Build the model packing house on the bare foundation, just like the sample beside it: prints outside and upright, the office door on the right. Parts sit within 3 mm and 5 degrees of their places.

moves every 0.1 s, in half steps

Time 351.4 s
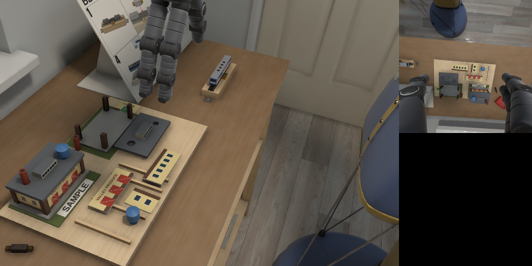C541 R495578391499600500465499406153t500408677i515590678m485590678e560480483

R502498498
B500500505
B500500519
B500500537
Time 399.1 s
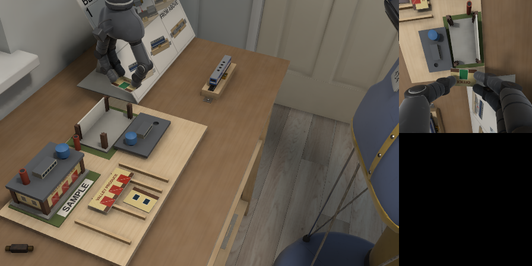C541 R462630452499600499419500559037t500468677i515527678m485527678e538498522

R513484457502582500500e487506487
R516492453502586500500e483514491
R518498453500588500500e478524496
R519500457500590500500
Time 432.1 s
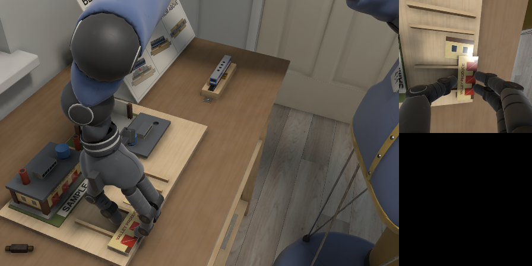C541 R474650363518598491591480463035t500471677i515528678m485528678e502539469

R506502496503500508500
R504502496505500510500
R502500498505500512500
R502500498505500512500
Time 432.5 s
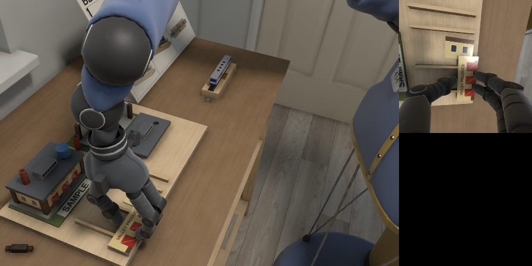C541 R475651363511599494592488463035t500471677i515528678m485528678e503537467

R504500498505500510500
R504502498505500510500
R502502498503500512500e505488488
R504500498503500510500
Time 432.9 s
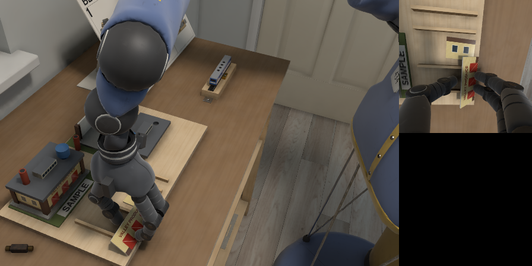C541 R475651363503600497593496462035t500471677i515528678m485528678e504534465

R504498498504500506500
hold
hold
hold
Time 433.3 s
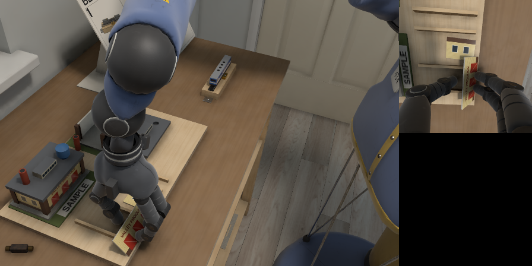C541 R475651363500600499593499462035t500471677i515528678m485528678e505533464

hold
hold
hold
hold
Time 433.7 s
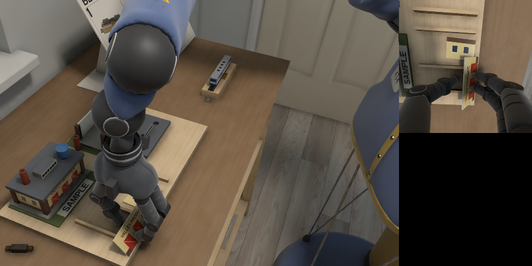C541 R475651363500600499593499462035t500471677i515528678m485528678e505533464

Rt500504500i500497500m500496500
Rt500505500i500496500m500495500
Rt500505500
Rt500505500i500501500m500501500
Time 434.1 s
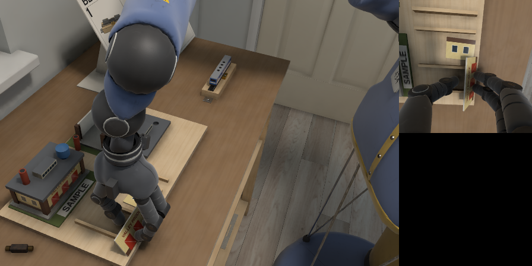C541 R475651363500600498593499462029t500475677i515526678m485526678e505533464

Rt500505500
Rt500505500
Rt500505500
Rt500505500
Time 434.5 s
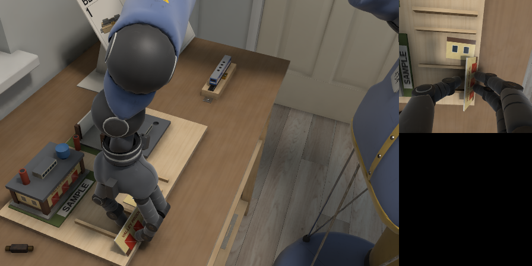C541 R475651363500600498593499462026t500480677i515528678m485528678e505533464

Rt500505500
Rt500505500
Rt500505500
Rt500505500
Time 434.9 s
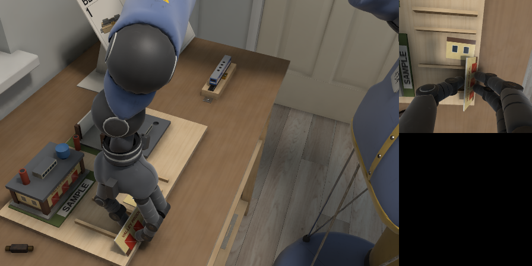C541 R475651363500600498593499462019t500487677i515528678m485528678e505533464

Rt500505500
Rt500501500i500499500m500498500
Rt500503498i500496499m500495499
Rm500496499
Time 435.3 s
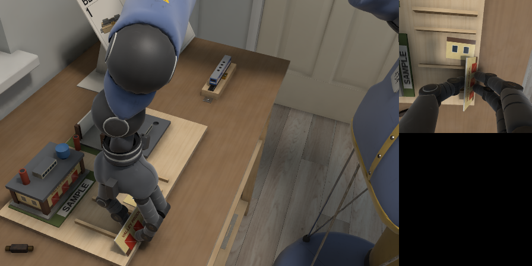C541 R475651363500600498593499462015t500490677i515528678m485527678e505533464

Rt500503498i500495499m500495499
hold
hold
Rt500501500
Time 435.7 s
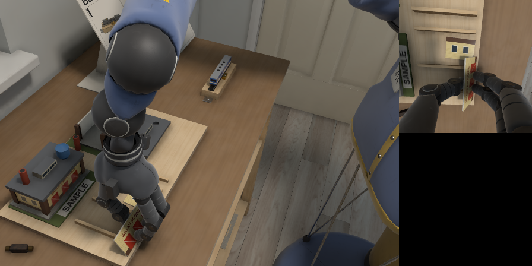C541 R475651362500600498593499462010t500493674i515525677m485525678e505533464

hold
hold
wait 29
R502498498
R504496496
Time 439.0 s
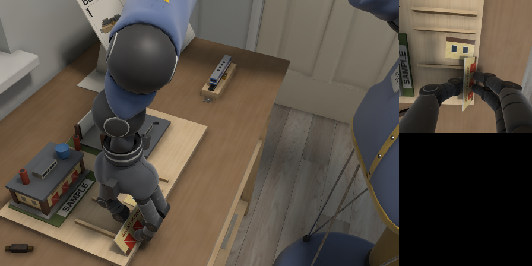C541 R475651362501600498593499462009t500494675i515524677m485525678e505533464

R506496496
R508494497m500497499
R508494497t500501500i500498500m500497499
R508494497t500502499m500497499
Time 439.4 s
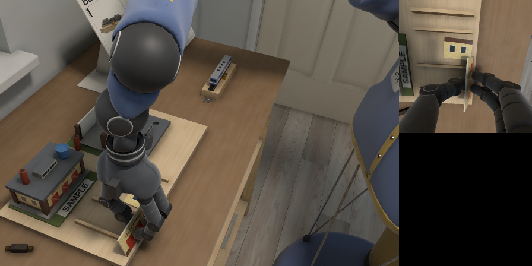C541 R477650362500600498593499462006t500494675i515522677m485521677e505532464

R508494497500500502500t500503499i500497500
R508492495t500498502i500497501m500498501
R508492495502500502500
R508492495502500502500i500497501m500498502
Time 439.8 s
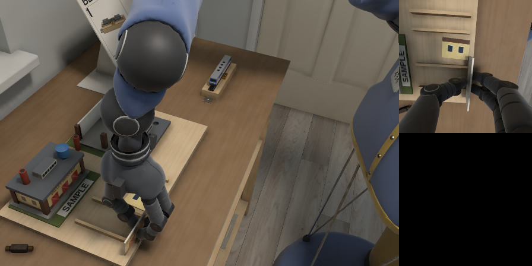C541 R478649361499600499593501462004t500493676i515520678m485520678e505531463

Ri500496500m500497501
Ri500495500m500496500
R502498500i500495500m500494500
Ri500495500m500494500
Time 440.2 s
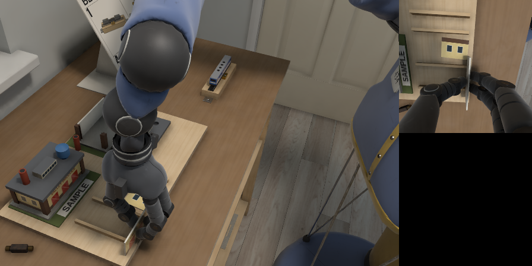C541 R478649361499600499593501462001t500492677i515515678m485516678e505531463

Ri500500499m500495500
Rt500504498i500498499m500498499
Rt500509496i500495498m500496497
Rt500513494i500491497m500493496
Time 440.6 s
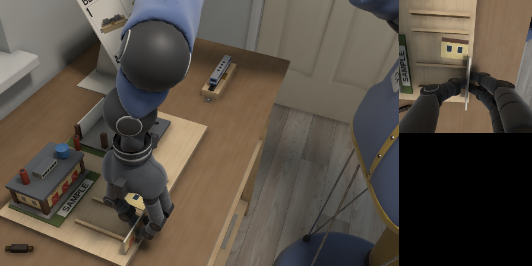C541 R478649361499600499593501462000t500493676i515514678m485514678e505531463

Rt500511495
Rm500492497
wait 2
R502480500t500512494i500490496m500490496
R499462508t500516492i500486495m500487495
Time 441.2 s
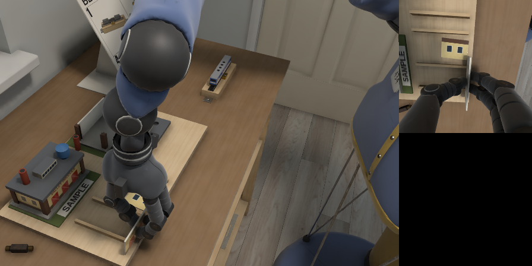C541 R478648361499600499593501462000t500494676i515514678m485514678e506530463

R491458541t500517491i500486494m500486494
R480468577498500498500
R472474606496500498500e508490603
R469476618496500498500e514488609
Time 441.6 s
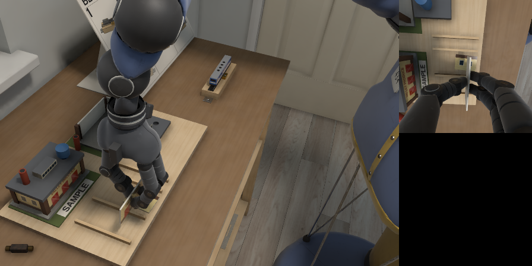C541 R474641376499600498592500462000t500494676i515514678m485514678e508526478

R469476620498500498500e518490610
R469474618498500498500e520494604
R469476618498500496500e525496600
R469476616498500496500e527496594
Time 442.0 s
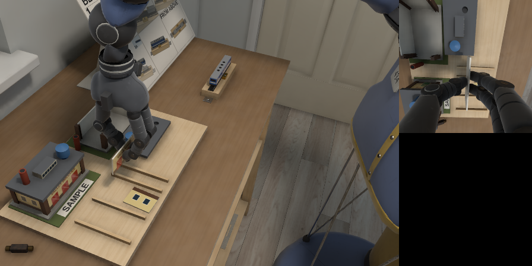C541 R467636401501600495593498462000t500494676i515514678m485514678e513524502

R469476614498500498500e530496588
R470476608498500498500e530496580
R477482589e523500562
R483488565e517502543
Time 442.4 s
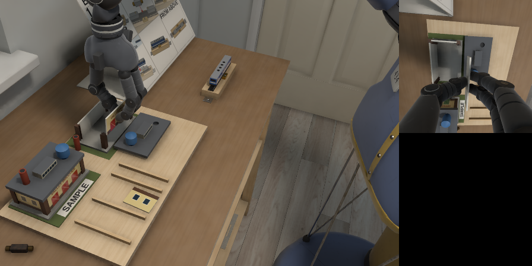C541 R461632424503600493593495462000t500494676i515514678m485514678e519523519

R489500537500502500500e508506525
R495508518
R500510506502500500500
R500508500
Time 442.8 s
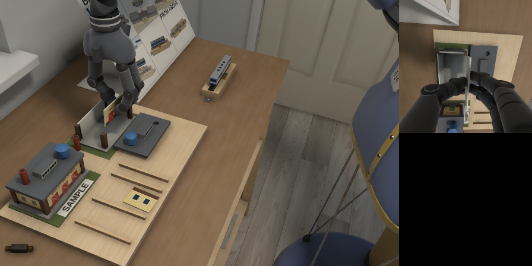C541 R459633430503600492592495462000t500494676i515514678m485514678e520524523

R502504498
R502502498
hold
hold
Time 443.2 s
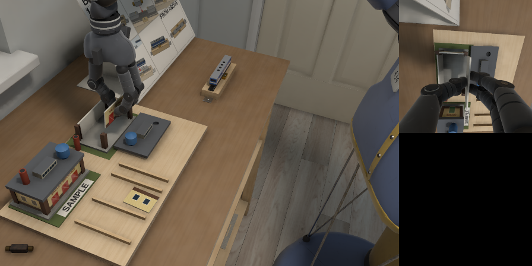C541 R459634430503600493592495462000t500494676i515514678m485514678e520524523

hold
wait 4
R498502498500500498500
R494508498498502496500
R496510498
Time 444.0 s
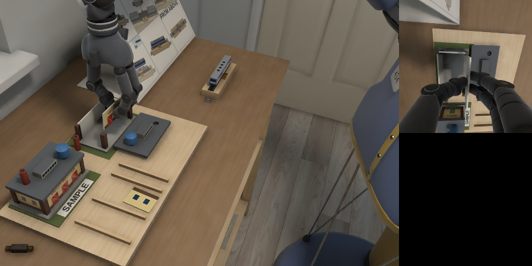C541 R458636430505600492592493461000t500494676i515514678m485514678e519525522

R500506498
R502502498
hold
R502500498500498502500
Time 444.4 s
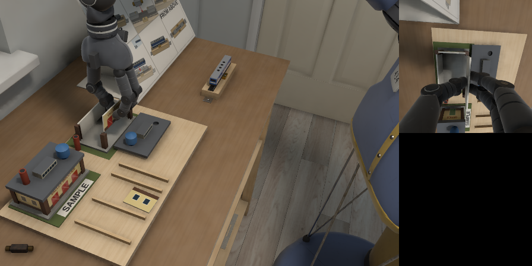C541 R458637430504600492592493461000t500494676i515514677m485514678e519526522

R500500500
R500500500500498500500
R500500500
R500500498502500500500
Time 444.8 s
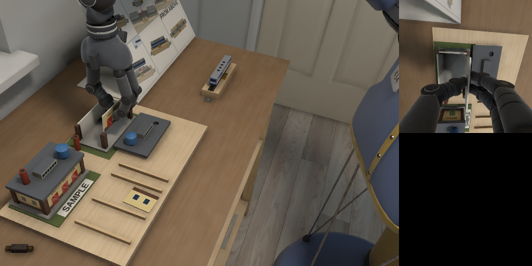C541 R458637430504600492592493462000t500494676i515514678m485514678e519527522

R502500498504500498500
R502500498504502498500
R502498496504502498500
R502498496504498500500
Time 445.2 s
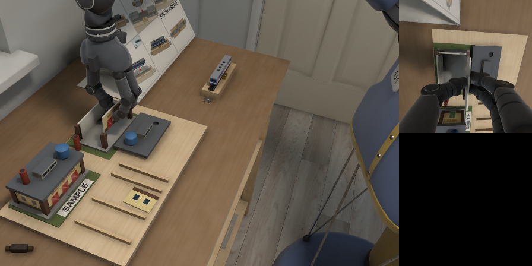C541 R458638430506600495592493461000t500494676i515514677m485514678e518526520

R504498496502496500500
R504498496
R502498496502498500500
hold
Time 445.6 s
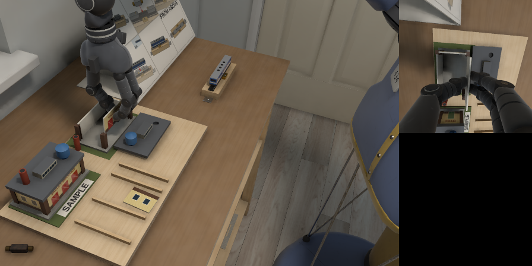C541 R458638430506600496593494463000t500494676i515514678m485514677e517526519

R500500496502502498500
hold
hold
R502498498502500500500
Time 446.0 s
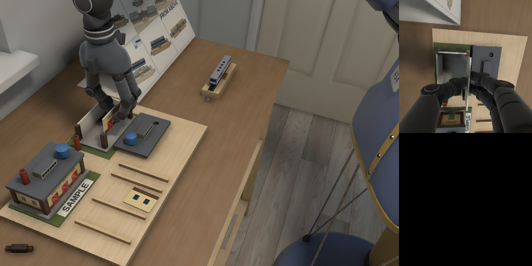C541 R458638430506600497592493462000t500494676i515514677m485514678e517526518

hold
hold
R500504498
R500514498
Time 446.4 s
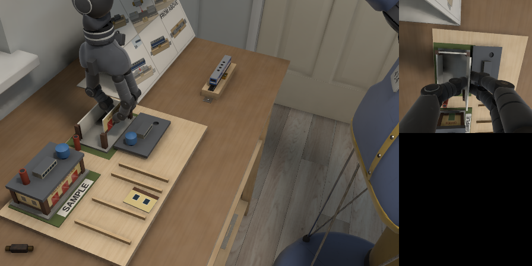C541 R458639430506600498592493462000t500494676i515514677m485514678e517526517

R502524498
R502528498
R502528498
R502524498
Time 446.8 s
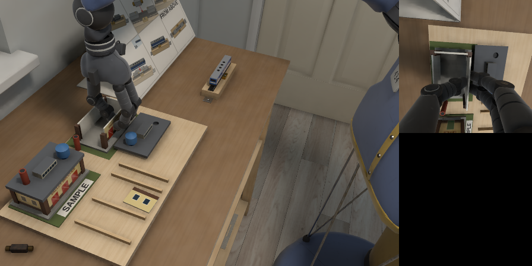C541 R458645430507600498592493462000t500494676i515514677m485514678e515529517

R502518498
R502512498e496508500
Re498504500
R502500498500500500500
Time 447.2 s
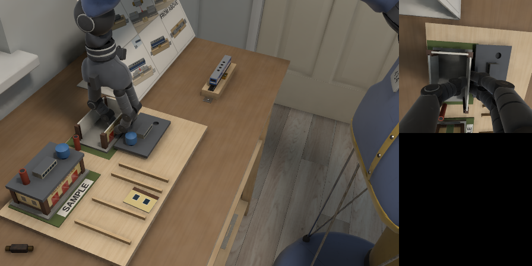C541 R458648430506600498592493462000t500494676i515514677m485514677e514531517

hold
R500498498
Rt500512494i500489496m500490496
Rt500504498i500496499m500496499
R502496498t500499500i500501500m500501500
Rt500498500i500502500m500502500
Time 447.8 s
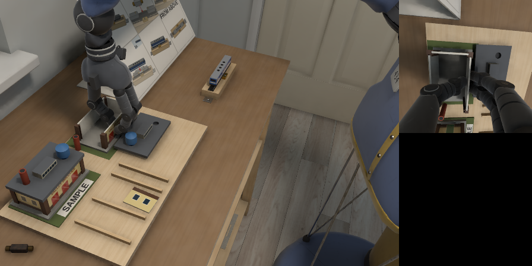C541 R458648430507600497592493462000t500493676i515514678m485515678e514531517

R502494498t500497500i500503500m500503500
R502480498t500496500i500504500m500504500
R500464496t500487500i500507500m500507500
R493446489t500489500i500505500m500505500
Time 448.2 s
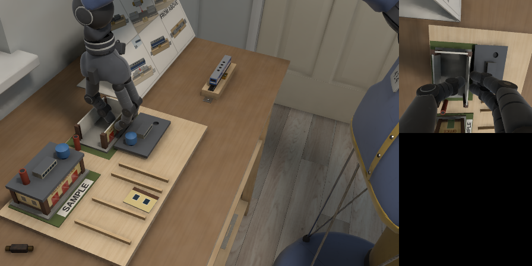C541 R458643430507600497592493462013t500485676i515520678m485520678e515529517

R482438479500500502500i500501500m500501500e511450465
R455446459502500506500m500498500e505442430
R434458441503500508500t500499501e491462409
R429470437503500508500
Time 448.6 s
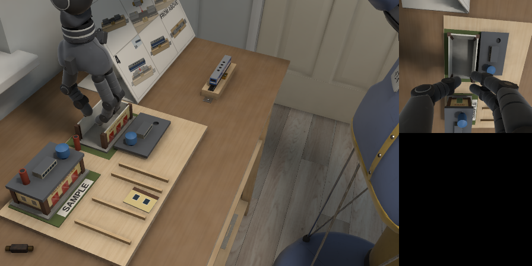C541 R449634422504600498593496462018t500479676i515520678m485520678e516519504

R436478443503500508500
R455494461501500508500
R474510476
R489518491500500504500
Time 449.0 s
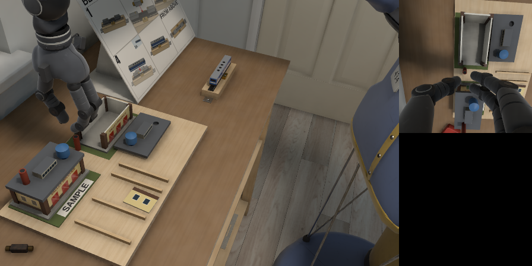C541 R438633413499600499593500462018t500479677i515520678m485519678e513520492

R498516496
R502510496
R502506496
R502504498
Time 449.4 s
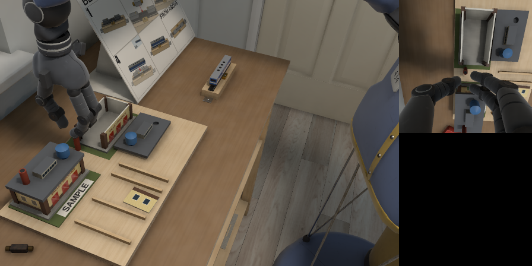C541 R438635413499600499593501462018t500479677i515520678m485519678e512521492

R502502498
hold
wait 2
R502510498
R502526498
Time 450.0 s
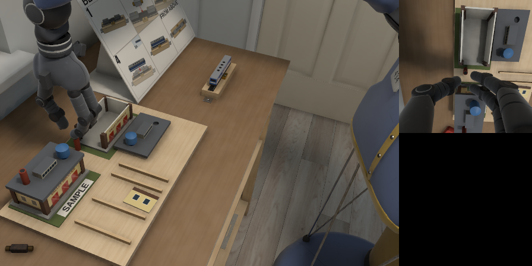C541 R438636413498600499593501462018t500479677i515520678m485519678e511522492

R502540498
R502542498e488524495
R504536498e490518493
R504522498e490518495
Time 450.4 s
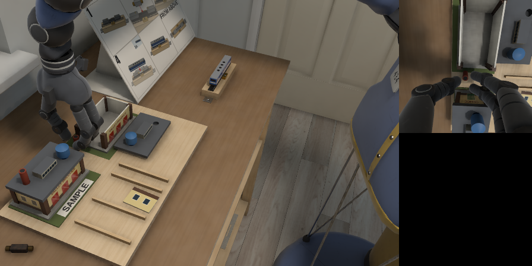C541 R438645413499600500593501462018t500479677i515520678m485519678e509526492

R502510498
hold
hold
hold
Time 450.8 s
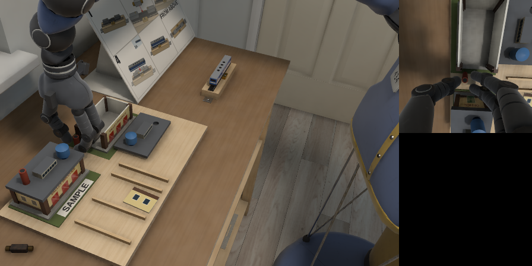C541 R438647413499600499593501462018t500479677i515520678m485519678e509528493

R502496498502500500500
Rt500505500i500496500m500496500
Rt500506500
Ri500495500m500495500
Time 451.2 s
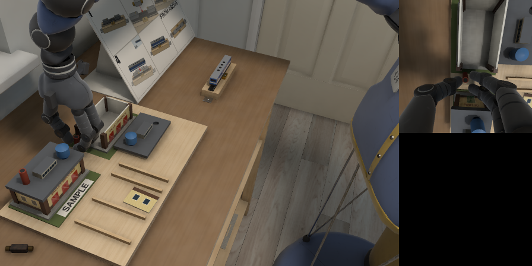C541 R438647413499600500593501462013t500482677i515518678m485517678e509527492

Rt500506500i500495500m500495500
Rt500506500i500495500m500495500
Rt500501500i500499500m500495500
Ri500500499m500495500
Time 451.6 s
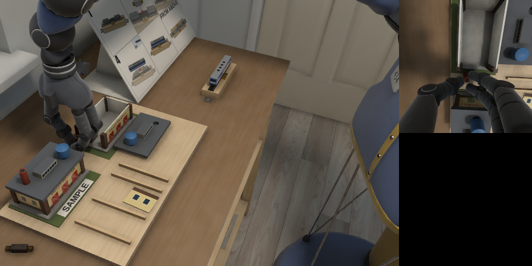C541 R438647413499600500593501462005t500486678i515515679m485511678e509527492

Ri500500499m500495500
Rt500505498i500497499m500500499
Rt500508497i500495499m500499499
Rt500510496i500492498m500498498
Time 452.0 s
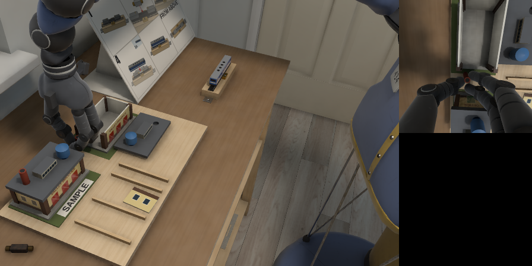C541 R438647413499600500593501462002t500488677i515516678m485509677e509527492

hold
R500494498i500490497m500497499
R500484498t500506498
R502474498
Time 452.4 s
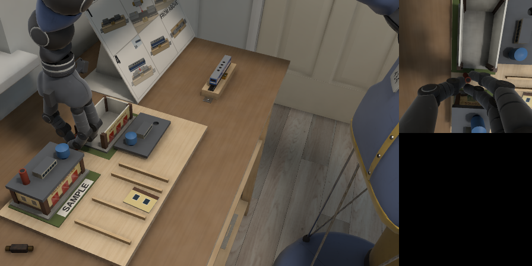C541 R438645413499600500593501462000t500489676i515516679m485506676e509527492

R504472498
R504478498
R502484498
R500488498
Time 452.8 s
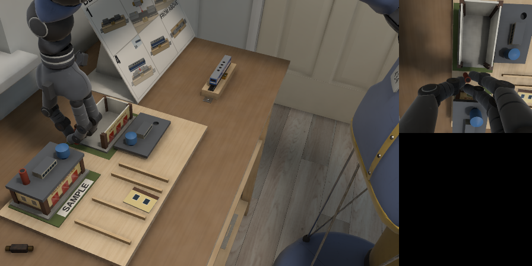C541 R438641413499600500593501462000t500489676i515516679m485506676e510524492

hold
R502494498
hold
hold
hold
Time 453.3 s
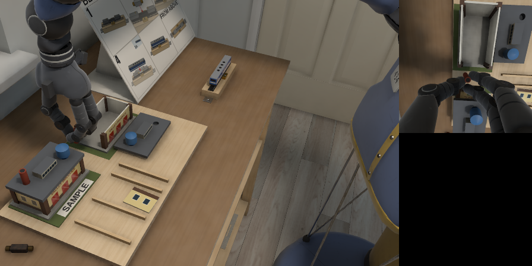C541 R438641413499600500593501462000t500489676i515516679m485506676e510524492

R504482498
R512464503
R535452517496500500500
R560456533492500497500
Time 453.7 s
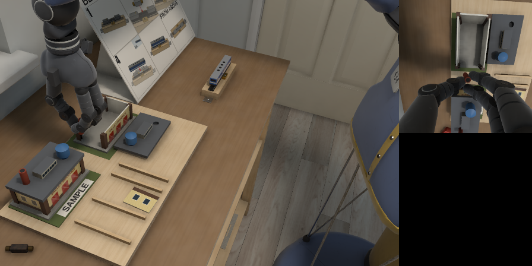C541 R443634416499600498593501462000t500489676i515516679m485505676e513521496

R585470548490498495500e535486601
R600486554490498493500e538496613
R606498556488498493500e541508619
R604502556488498493500e545516620
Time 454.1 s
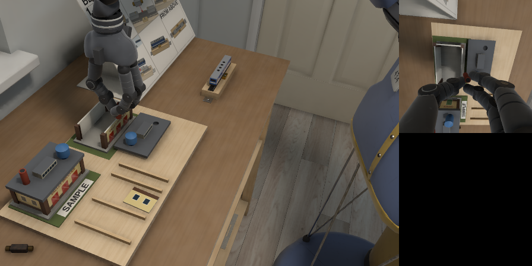C541 R463632427501600491593495464000t500489676i515516679m485505676e522518519

R600508554488498493500e544524610
R589516547491500491500e537528595
R564526533492500493500
R539534519
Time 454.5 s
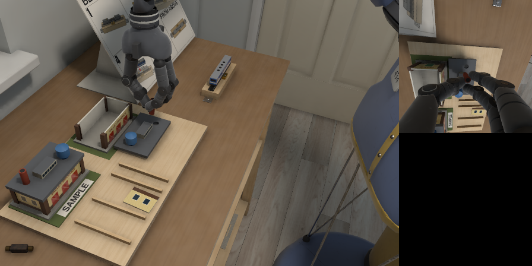C541 R479636436504599484593490465000t500489676i515516679m485505676e530523539

R519532507
R508522501
R504512498500498498500
R502508498i500490496
